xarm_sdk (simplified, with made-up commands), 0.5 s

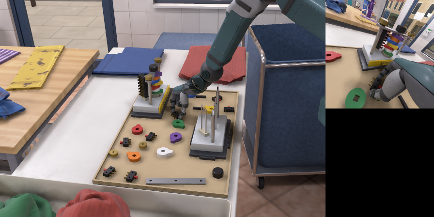R 319 -560 23, 28 1 -96, 3 -100 0, 21, tips 16 21 124, 16 69 125, 6 43 72. Base. Camera 932 547 805, -38 -77 -52, -88 48 -5
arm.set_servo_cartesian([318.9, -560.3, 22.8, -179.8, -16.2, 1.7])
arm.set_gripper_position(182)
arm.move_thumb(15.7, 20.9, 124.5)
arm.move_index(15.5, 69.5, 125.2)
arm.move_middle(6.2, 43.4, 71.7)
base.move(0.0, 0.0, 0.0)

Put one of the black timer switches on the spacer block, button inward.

arm.set_servo_cartesian([320.6, -530.4, 60.9, -179.8, -16.1, 3.3])
arm.set_gripper_position(51)
arm.move_thumb(15.7, 25.9, 123.5)
arm.move_index(15.5, 65.4, 124.2)
arm.move_middle(6.3, 43.5, 67.0)
base.move(0.1, 0.0, 0.0)
